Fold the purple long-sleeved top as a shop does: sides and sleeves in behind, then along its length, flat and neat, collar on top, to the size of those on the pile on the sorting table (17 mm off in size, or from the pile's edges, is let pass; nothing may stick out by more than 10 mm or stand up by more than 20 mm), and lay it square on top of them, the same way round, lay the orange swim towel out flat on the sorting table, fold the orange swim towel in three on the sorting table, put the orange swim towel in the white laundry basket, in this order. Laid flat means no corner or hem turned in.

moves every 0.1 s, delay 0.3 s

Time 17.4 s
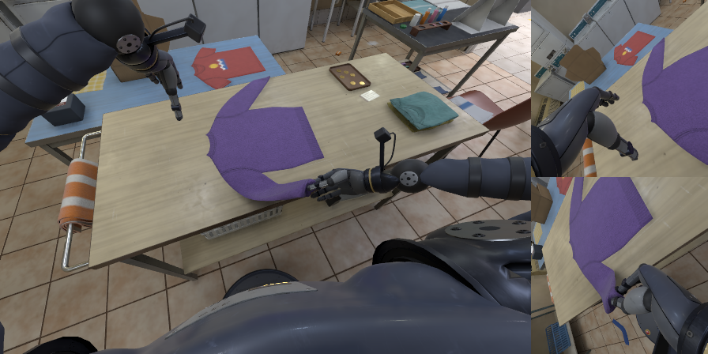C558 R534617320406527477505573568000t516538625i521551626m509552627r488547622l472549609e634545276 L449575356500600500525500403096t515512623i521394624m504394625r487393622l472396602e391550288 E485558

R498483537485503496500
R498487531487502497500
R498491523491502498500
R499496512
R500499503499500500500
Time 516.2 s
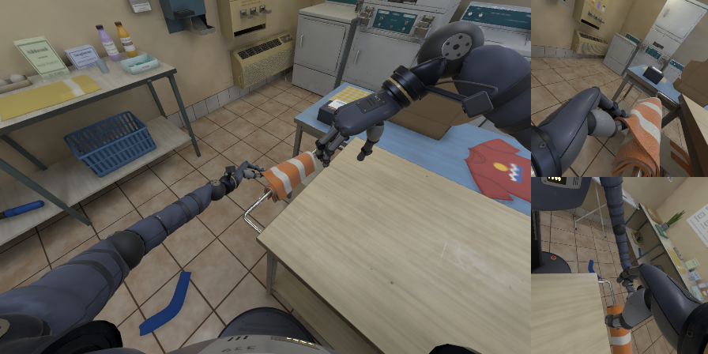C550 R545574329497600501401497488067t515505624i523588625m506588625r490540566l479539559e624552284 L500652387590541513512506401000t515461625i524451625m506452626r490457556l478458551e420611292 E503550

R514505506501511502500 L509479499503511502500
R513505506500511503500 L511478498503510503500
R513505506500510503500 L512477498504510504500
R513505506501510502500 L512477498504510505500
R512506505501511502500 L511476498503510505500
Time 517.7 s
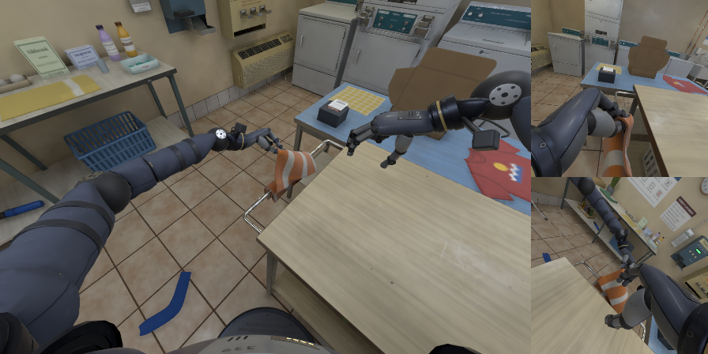C550 R565583339485599507412484544067t515505624i523588625m506588625r490540566l479539559e636555262 L515617383575563478458519411000t515461625i524451625m506452626r490457556l478458551e418582313 E503550

R509506502503510502500 L507477498505502510500
R509507503503510502500 L507478498505502510500
R510507503503510502500 L506479499504502511500e505464506
R510507502502510502500 L504479500504501511500
R509507502502511502500 L503480500505499510500
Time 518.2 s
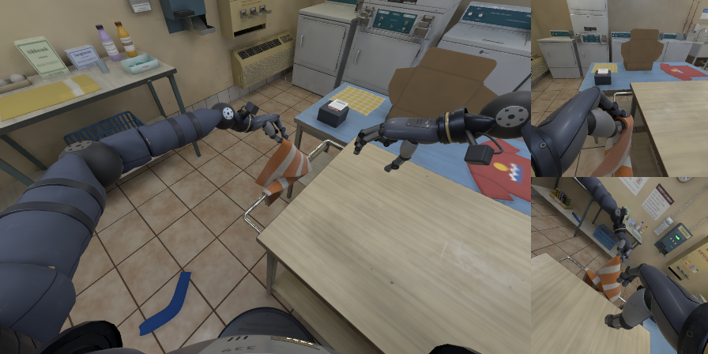C550 R569586340484598514421479558067t515505624i523588625m506588625r490540566l479539559e638555254 L518607383562575477449517416000t515461625i524451625m506452626r490457556l478458551e419566318 E503550

R508506502503511502500 L503481500506498509500
R508506502503510502500 L503481500506498509500
R508507502503510502500 L502482500506497509500
R509508502503510502500 L502483499506496509500
R509508501503510502500 L503484500506496509500
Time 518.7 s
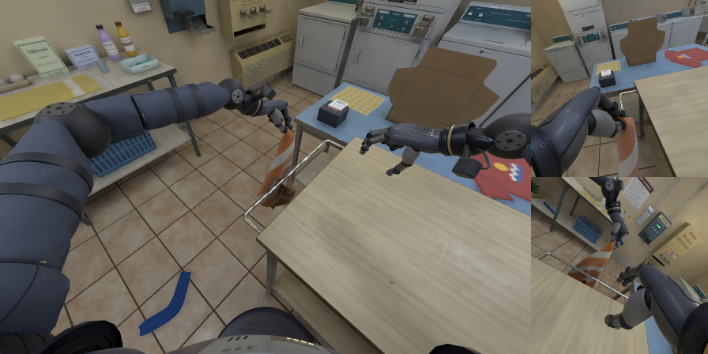C550 R574589342484596522435473571067t515505624i523588625m506588625r490540566l479539559e639554247 L520597382547587484445514417000t515461625i524450625m506453626r490457556l478458551e422549321 E503550

R508508501502511501500 L503485500506496509500e513470498
R508507502502511501500 L502486499506495508500
R507508501503510502500 L501486499507495507500
R507508501503510502500 L500487500507494506500
R507508501503510502500 L501488500507493506500
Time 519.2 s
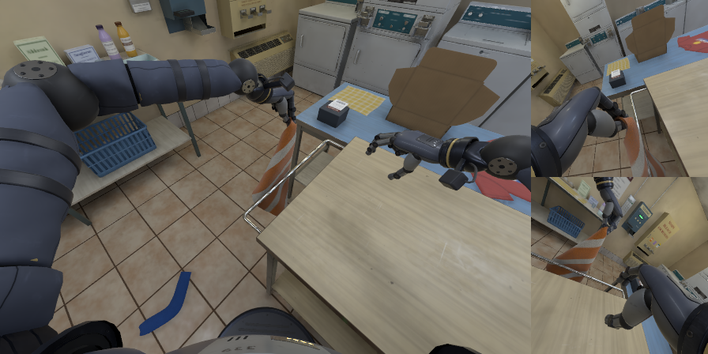C550 R580594344486594530452467581067t515505624i523588625m506588625r490540566l479539559e640553242 L521588383531595498449515415000t515461625i524450625m506453626r490457556l478458551e427534320 E503550

R507508501503511502500 L501489500508493506500
R507508500502511502500 L500490500508494506500
R506507500502510502500 L500490500507494506500
R505506501502508501500 L500492500505495504500
R503504500502506501500 L500495500504496503500
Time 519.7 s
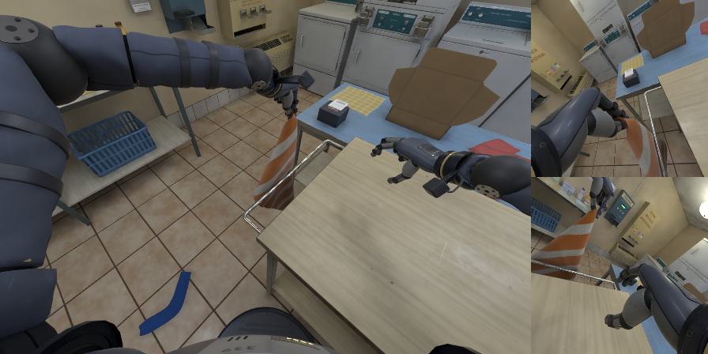C550 R584598345489592537470461587067t515505624i523588625m506588625r490540566l479539559e640553239 L521581384519597514457521412000t515461625i524450625m506453626r490457556l478458551e432522318 E503550

hold
R500500500
L500499500
hold
R500500500
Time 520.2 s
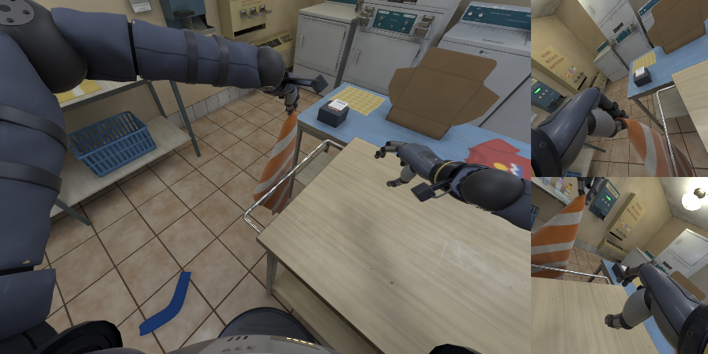C550 R586601345491591541482458589067t515505624i523588625m506588625r490540566l479539559e640554238 L521578384511597524462526411000t515461625i524450625m506453626r490457556l478458551e435518317 E503550

hold
hold
hold
hold
hold
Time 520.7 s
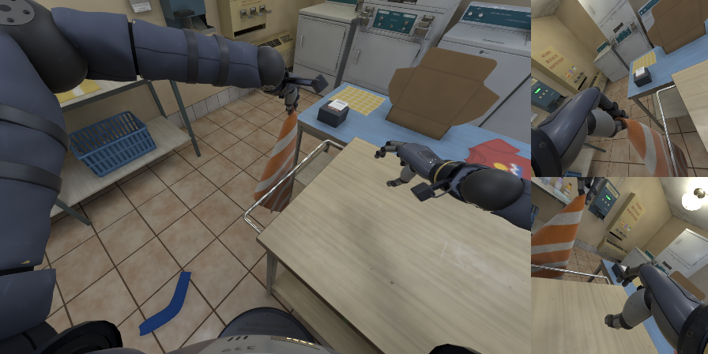C550 R586601345491591541482458589067t515505624i523588625m506588625r490540566l479539559e640554238 L521578384511597524462526411000t515461625i524450625m506453626r490457556l478458551e435518317 E503550

R500498500 L500498499
R500494500e500493500 L500494499e501492499
R500488499e500487500 L499488500e501485499
R500483499e500482500 L499482500e501481500
R499480499e500480500 L500478499e500480500
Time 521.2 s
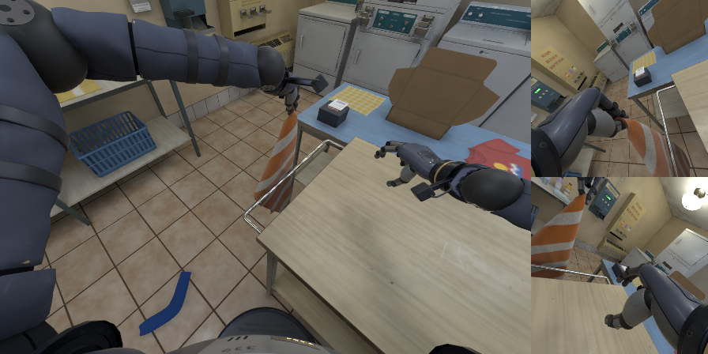C550 R586601345491591541482458589067t515505624i523588625m506588625r490540566l479539559e640554238 L521578384511597523462526411000t515461625i524450625m506453626r490457556l478458551e435518317 E503550

R500474500e500478500 L500474499e500478499
R500474500e500479499 L500475500e500478499
R500477500e500480500 L500477500e500479500
R500480499e500480500 L500479500e500479500
R500479500e500479500 L500479500e500479500
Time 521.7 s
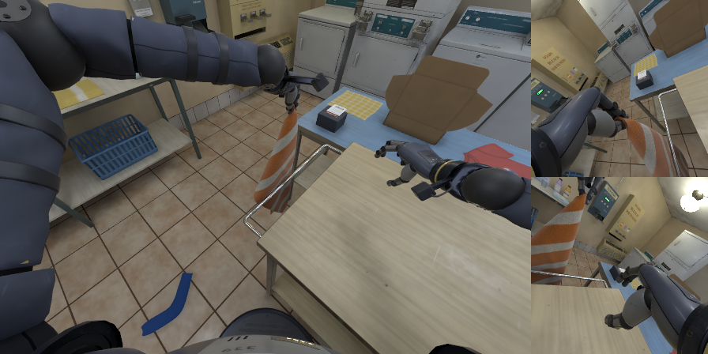C550 R586600345491591541482458589067t515505624i523588625m506588625r490540566l479539559e640553238 L521577384511597524462526411000t515461625i524450625m506453626r490457556l478458551e435517316 E503550

R500479500e500479500 L500479499e500479500
R499480500e500479501 L500479499e500479500
R499480499e500479501 L499479500e500479500
R500478500e500479500 L499478500e500479500
R500479500e500479500 L500479500e500480500
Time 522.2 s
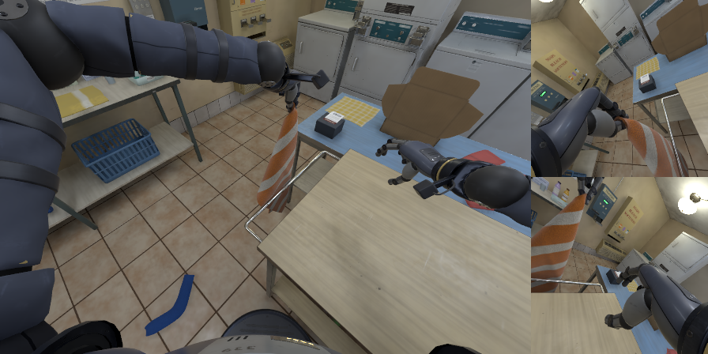C550 R586599345491591541482458589067t515505624i523588625m506588625r490540566l479539559e640553238 L521576384511597524462526411000t515461625i524450625m506453626r490457556l478458551e435517316 E503550

R500480500e500480500 L500479499e500480500
R500480500e500481500 L500481499e500480500
R500480499e500480500 L500480500e500480500
R500480499e500479500 L500480500e500480500
R500479500e500480500 L500479499e500480500
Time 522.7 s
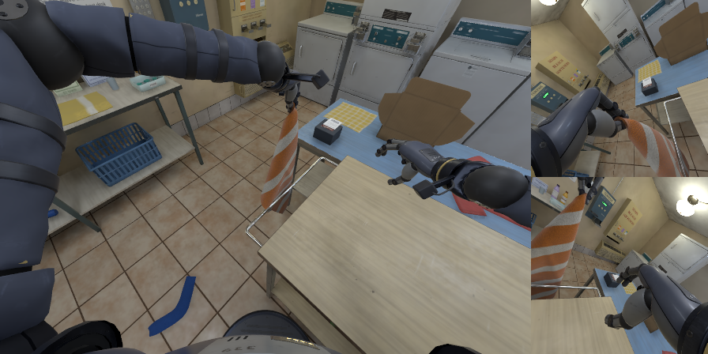C550 R586599345491591541482458589067t515505624i523588625m506588625r490540566l479539559e640552238 L521576385511597524462526411000t515461625i524450625m506453626r490457556l478458551e435516316 E503550

R500481500e500481501 L500480499e500480500
R500481500e500480501 L499480500e500480500
R500481500e500480501 L499481500e500480500
R500484500e500481501 L500484500e500482501
R499490499e500485501 L500489500e501486501
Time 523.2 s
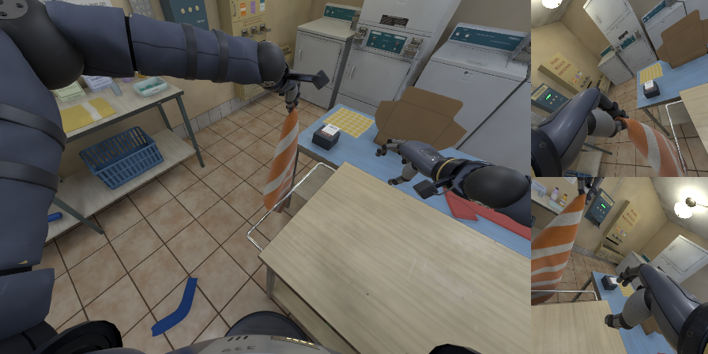C550 R586599345491591541482458589067t515505624i523588625m506588625r490540566l479539559e640553238 L521576384511597524462526411000t515461625i524450625m506453626r490457556l478458551e435517316 E503550

R499495499
R500498500
hold
hold
hold
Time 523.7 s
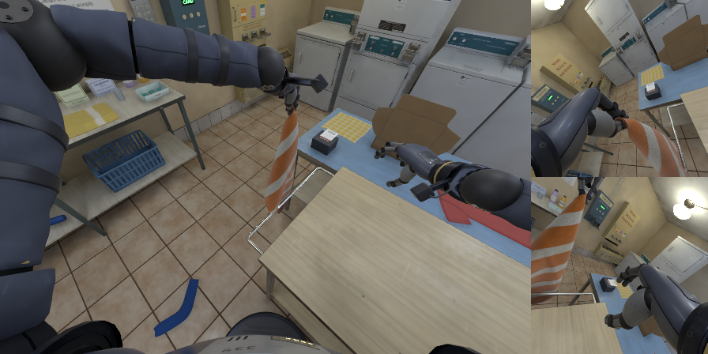C550 R586601345491591541482458589067t515505624i523588625m506588625r490540566l479539559e640553239 L521578385511597523462526411000t515461625i524450625m506453626r490457556l478458551e436518317 E503550

hold
hold
hold
hold
hold
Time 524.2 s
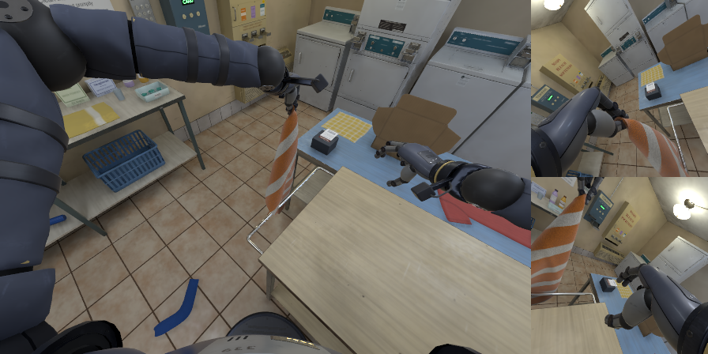C550 R586601345491591541482458589067t515505624i523588625m506588625r490540566l479539559e640553239 L521578385511597524462526411000t515461625i524450625m506453626r490457556l478458551e436518317 E503550

hold
L500499499
hold
hold
hold
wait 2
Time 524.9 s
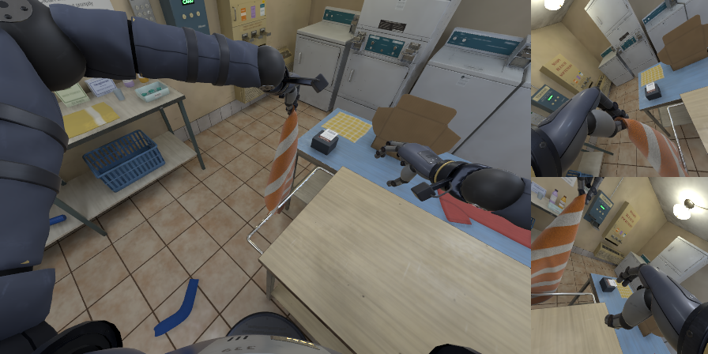C550 R586601345491591541482458589067t515505624i523588625m506588625r490540566l479539559e640553238 L521578384511597524462526411000t515461625i524450625m506453626r490457556l478458551e436518317 E503550

hold
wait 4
L498493500500498500500
L497486500499495501500
L496478500498493501500
L495474499498492501500
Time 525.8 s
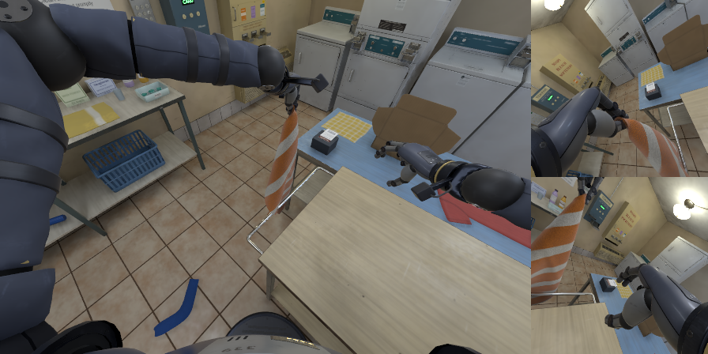C550 R586601345491591541482458589067t515505624i523588625m506588625r490540566l479539559e640553238 L521578384511597524462526411000t515461625i524450625m506453626r490457556l478458551e436518317 E503550

L493473499498491501500
L493474498497490501500e506484493
L493474498497490501500e507484492
L492475497497490501500e506486492
L492477496497491501500e505488493
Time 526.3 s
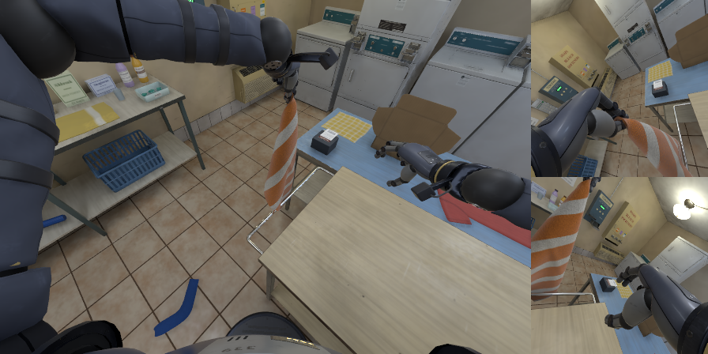C550 R586601345491591541482458589067t515505624i523588625m506588625r490540566l479539559e640553238 L518567384506597522473523406000t515461625i524450625m506453625r490457556l478458551e437512314 E503550

L492477496497491502500
L492479495498491502500
L492480494498490501500
L492481493497490501500
L492483493497490501500
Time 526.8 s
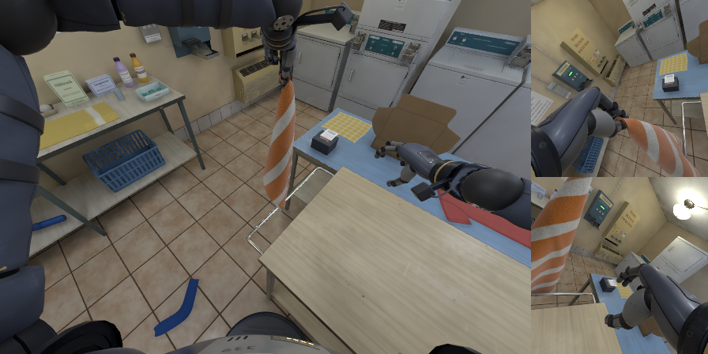C550 R586601345491591541482458589067t515505624i523588625m506588625r490540566l479539559e640553238 L514556383502598518488518402000t515461625i524450625m506453625r490457556l478458551e440505310 E503550

L491484492497490502500
L490484491497489502500
L490484490497489501500
L490485489497489501500
L488486489497489501500e505489491
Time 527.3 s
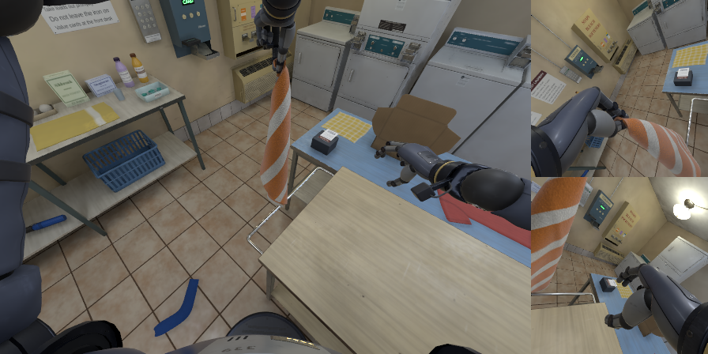C550 R586601345491591541482458589067t515505624i523588625m506588625r490540566l479539559e640553238 L509545379496599512507513401000t515461625i524450625m506453625r490457556l478458551e443500307 E503550

L487485488497489502500
L487486486497489502500
L487487485497489501500
L486488485497490501500
L485488485497490501500
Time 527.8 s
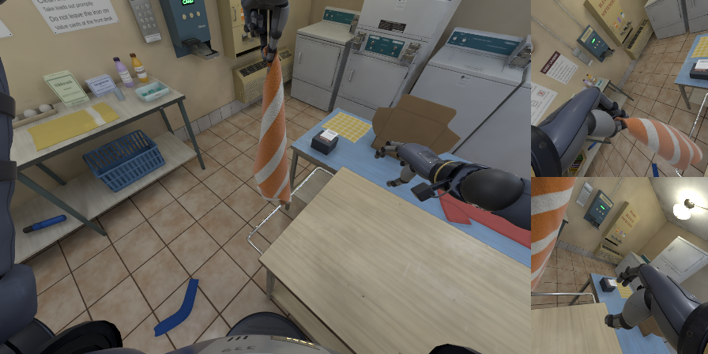C550 R586601345491591541482458589067t515505624i523588625m506588625r490540566l479539559e640553238 L504538374493600507525508404000t515461625i524450626m506453625r490457556l478458551e445495303 E503550

L485489484496489502500
L485490482496489502500
L485491481497489501500
L485492482497489501500
L488494485497492501500
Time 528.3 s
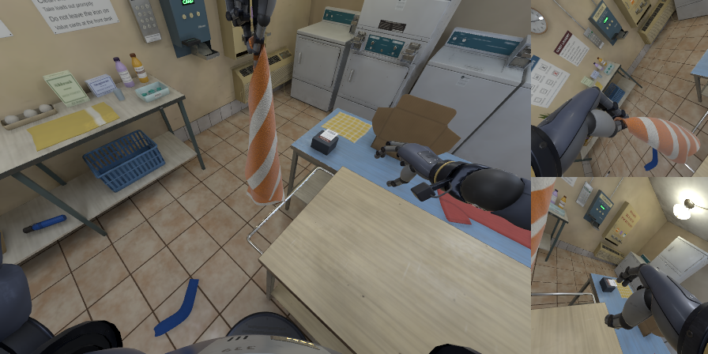C550 R586601345491591541482458589067t515505624i523588625m506588625r490540566l479539559e640553238 L496531365490599499545503411000t515460625i524450626m506453625r490457556l478458551e444491299 E503550

L491497489498494501500e499495494
hold
L499499498
hold
hold
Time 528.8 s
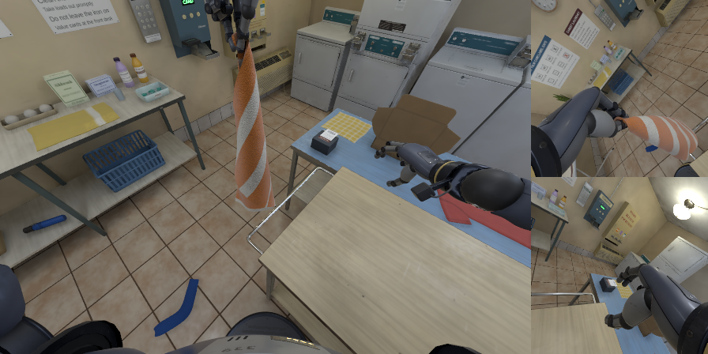C550 R586601345491591541482458589067t515505624i523588625m506588625r490540566l479539559e640553239 L489528356489599492559500419000t515460625i524450626m506453625r490457556l478458551e442488296 E503550

hold
hold
hold
hold
hold
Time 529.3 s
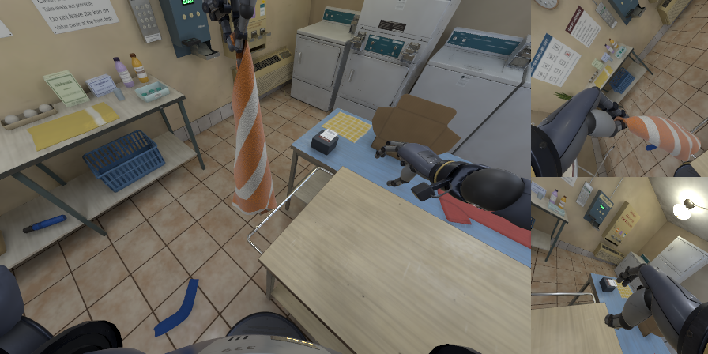C550 R586601345491591541482458589067t515505624i523588625m506588625r490540566l479539559e640553238 L489528356488599492560500420000t515460625i524450626m506453625r490457556l478458551e442488295 E503550

hold
hold
hold
hold
hold
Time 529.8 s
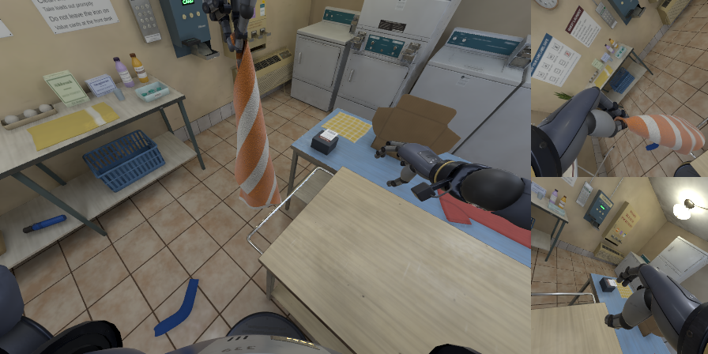C550 R586601345491591541482458589067t515505624i523588625m506588625r490540566l479539559e640553238 L489528356488599492560500420000t515460625i524450626m506453625r490457556l478458551e442488295 E503550

hold
hold
hold
hold
hold
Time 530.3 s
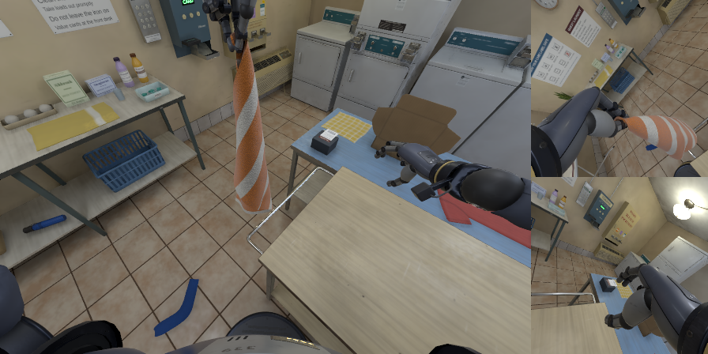C550 R586601345491591541482458589067t515505624i523588625m506588625r490540566l479539559e640553238 L489528356488599492560500420000t515460625i524450626m506453625r490457556l478458551e442488295 E503550

hold
hold
hold
hold
hold
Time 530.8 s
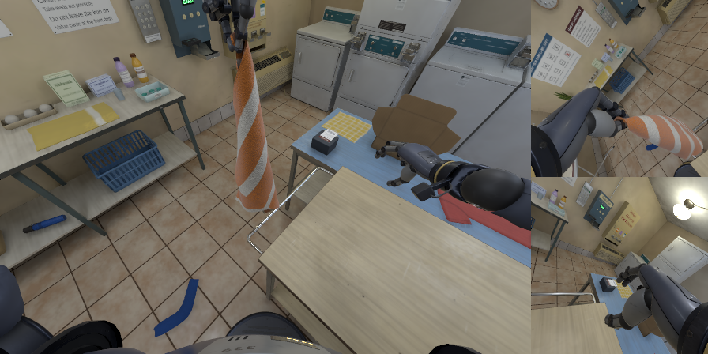C550 R586601345491591541482458589067t515505624i523588625m506588625r490540566l479539559e640553238 L489528356488599492560500420000t515460625i524450626m506453625r490457556l478458551e442488295 E503550

hold
hold
hold
hold
hold
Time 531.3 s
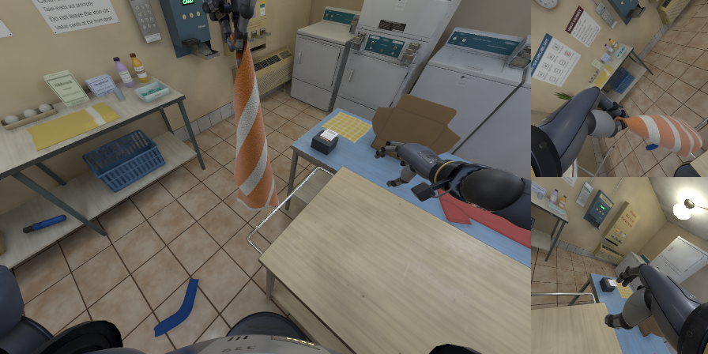C550 R586601345491591541482458589067t515505624i523588625m506588625r490540566l479539559e640553238 L489528356488599492560500420000t515460625i524450626m506453625r490457556l478458551e442488295 E503550

hold
hold
hold
hold
hold
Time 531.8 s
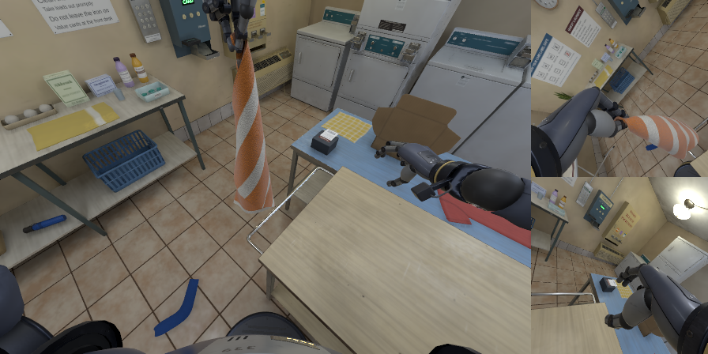C550 R586601345491591541482458589067t515505624i523588625m506588625r490540566l479539559e640553238 L489528356488599492560500420000t515460625i524450626m506453625r490457556l478458551e442488295 E503550

hold
hold
hold
hold
hold
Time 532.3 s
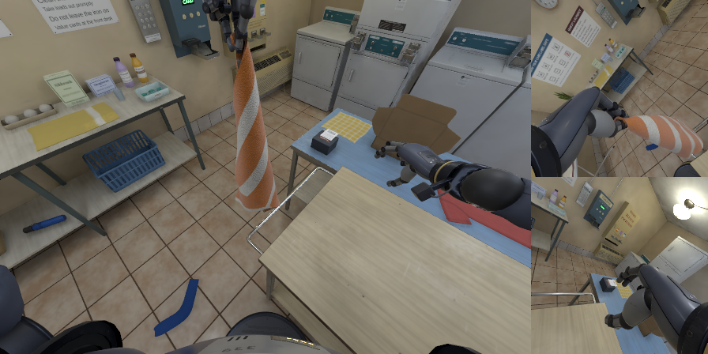C550 R586601345491591541482458589067t515505624i523588625m506588625r490540566l479539559e640553238 L489528356488599492560500420000t515460625i524450626m506453625r490457556l478458551e442488295 E503550

hold
L499500500500500502500
L500500500500501505500
L500500499501502508500
L501500499501503510500
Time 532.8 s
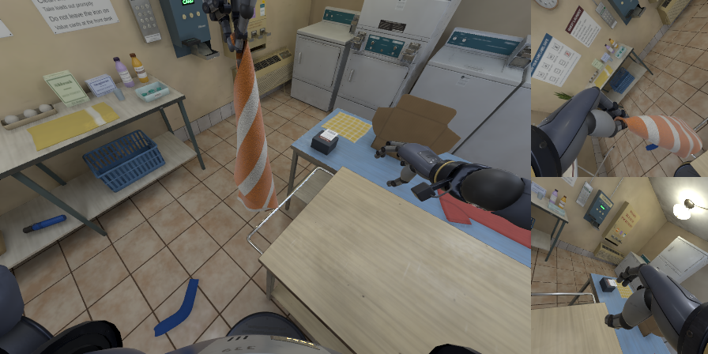C550 R586601345491591541482458589067t515505624i523588625m506588625r490540566l479539559e640553238 L489528356488599492560500420000t515460625i524450626m506453625r490457556l478458551e442488295 E503550

L501501499501503511500
L501501499502503511500
L500501499501503511500
L500500499501502511500
L500501499501502511500
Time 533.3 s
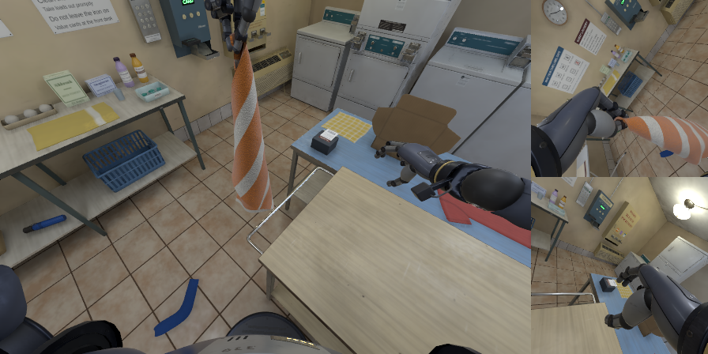C550 R586601345491591541482458589067t515505624i523588625m506588625r490540566l479539559e640553239 L488528356474596494556510418000t515460625i524450626m506453625r490457556l478458551e446487295 E503550

L500501499501503511500
L500501499501503511500e510497496
L500501499502503510500
L500501498501503510500e507501501
L500501499501503511500e504506506
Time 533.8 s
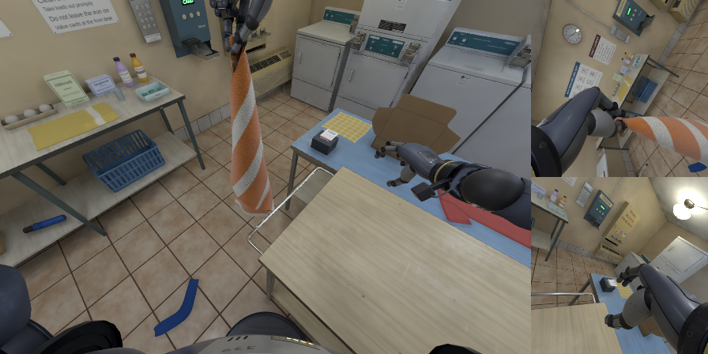C550 R586601345491591541482458589067t515505624i523588625m506588625r490540566l479539559e640553238 L488529355455589497549522415000t515461625i524450626m506453625r490457556l478458551e452487294 E503550

L500502500501503511500e503508509
L500502500501503511500e502509509
L500502499501502511500e502508508
L500502498501502511500
L500502498501503511500
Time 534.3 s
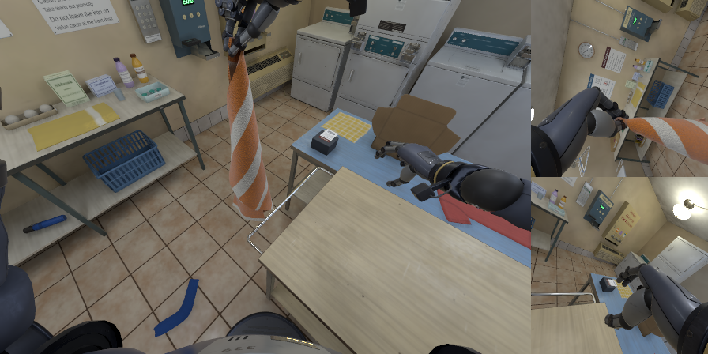C550 R586601345491591541482458589067t515505624i523588625m506588625r490540566l479539559e640553239 L487529355438579502538533414000t515461625i524450626m506453625r490457556l478458551e455489296 E503550

L500501498501503510500
L499501499501502508500
L499501500501502506500
hold
hold
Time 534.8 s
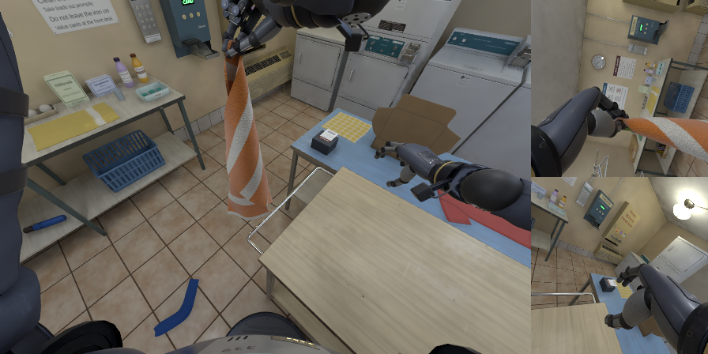C550 R586601345491591541482458589067t515505624i523588625m506588625r490540566l479539559e640553239 L487530355424565507527541413000t515461625i524450626m506454625r490457556l478458551e458491297 E503550

hold
L500499499
hold
hold
hold
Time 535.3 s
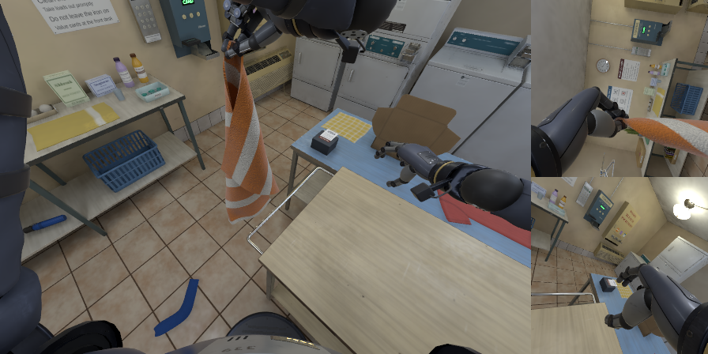C550 R586601345491591541482458589067t515505624i523588625m506588625r490540566l479539559e640553238 L486530355421561509523543413000t515461625i524450626m506454625r490457556l478458551e459491297 E503550

hold
hold
hold
hold
hold
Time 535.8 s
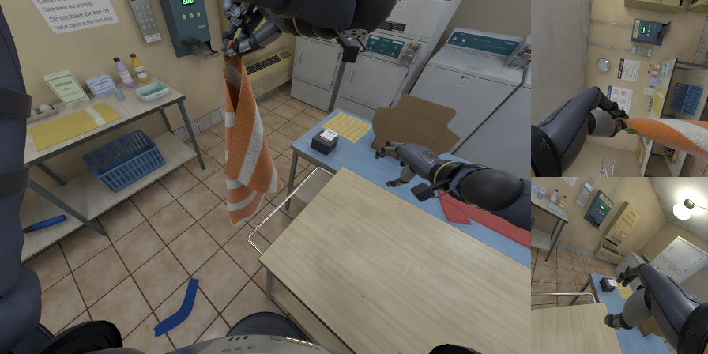C550 R586601345491591541482458589067t515505624i523588625m506588625r490540566l479539559e640553239 L486530355421561509523543413000t515461625i524450626m506454625r490457556l478458551e459491297 E503550

hold
hold
hold
hold
hold
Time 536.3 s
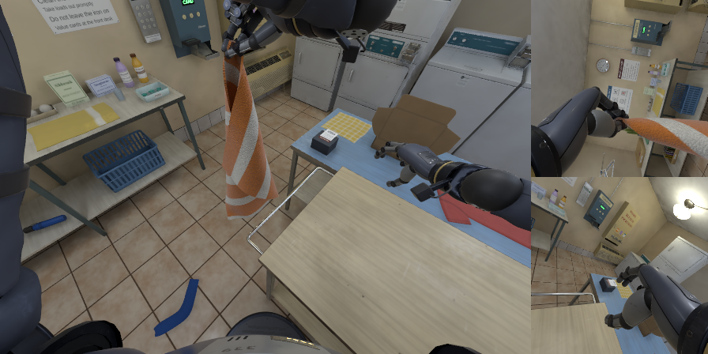C550 R586601345491591541482458589067t515505624i523588625m506588625r490540566l479539559e640553239 L486530355421561509523543413000t515461625i524450626m506454625r490457556l478458551e459491297 E503550

hold
hold
hold
hold
hold
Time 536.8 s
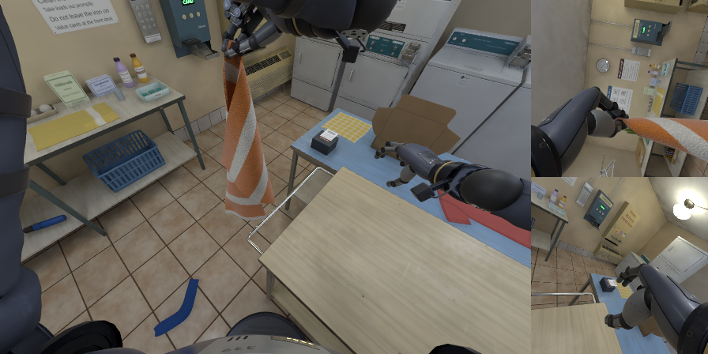C550 R586601345491591541482458589067t515505624i523588625m506588625r490540566l479539559e640553239 L486530355421561509523543413000t515461625i524450626m506454625r490457556l478458551e459491297 E503550

hold
hold
hold
hold
hold
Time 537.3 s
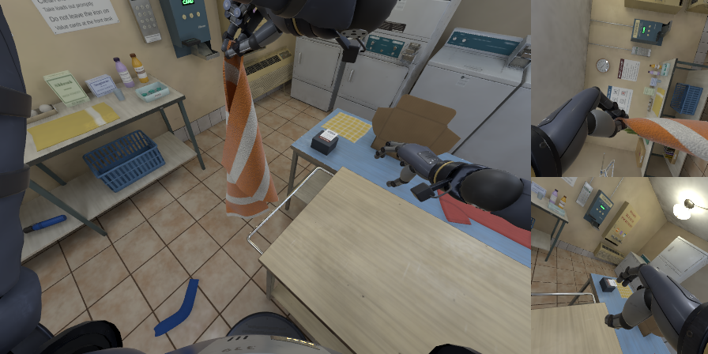C550 R586601345491591541482458589067t515505624i523588625m506588625r490540566l479539559e640553239 L486530355421561509523543413000t515461625i524450626m506454625r490457556l478458551e459491297 E503550

hold
hold
hold
hold
hold
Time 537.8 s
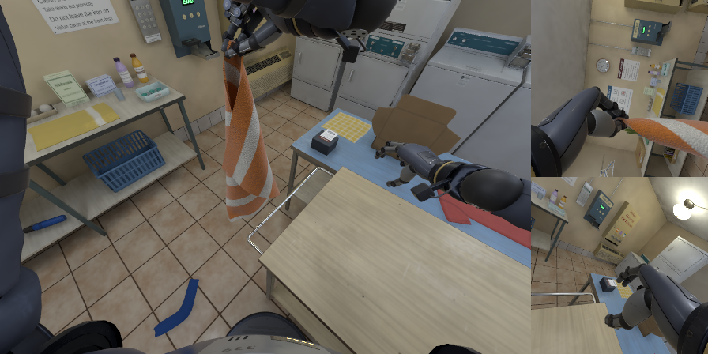C550 R586601345491591541482458589067t515505624i523588625m506588625r490540566l479539559e640553239 L486530355421561509523543413000t515461625i524450626m506454625r490457556l478458551e459491297 E503550

hold
hold
hold
hold
hold
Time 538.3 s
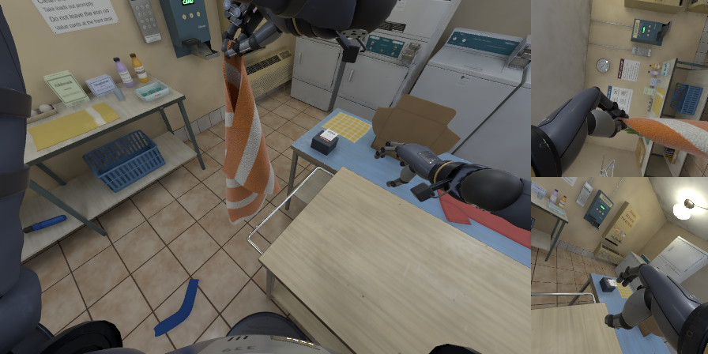C550 R586601345491591541482458589067t515505624i523588625m506588625r490540566l479539559e640553239 L486530355421561509523543413000t515461625i524450626m506454625r490457556l478458551e459491297 E503550

hold
hold
hold
hold
L498500503499502499500
